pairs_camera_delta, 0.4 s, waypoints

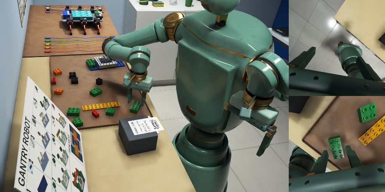R -35 23 1193, -9 82 56, -96 -22 18, 48. L 265 115 768, -9 82 57, -65 -48 59, 110. Base. Camera 1563, 9 -82 -57

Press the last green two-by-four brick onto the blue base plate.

R: position x=-2 y=+15 z=+10 rotation rx=-0.1 ry=-0.2 rz=-0.1 | L: position x=+0 y=+0 z=+0 | base forward=+0 left=+0 turn_left=+0.0
